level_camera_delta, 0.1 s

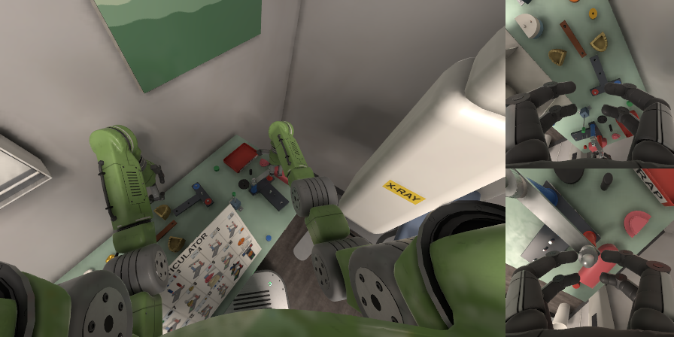R 108 753 507, 0 100 -1, 4 0 100, 30, tips 19 -23 130, 18 23 131, -18 22 130, -18 -22 130. L -339 592 308, 0 100 1, -27 0 96, 37, tips 18 26 130, 18 -26 131, -18 -26 130, -18 26 130. Base. Head -7 56. Camera 1655, 0 83 56, 100 0 0

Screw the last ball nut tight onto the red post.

R499500508501443500499t500500500i500500500m500501500r500500500 L500500500500500500499t500499499i500501499m500501500r500500500 B500500500
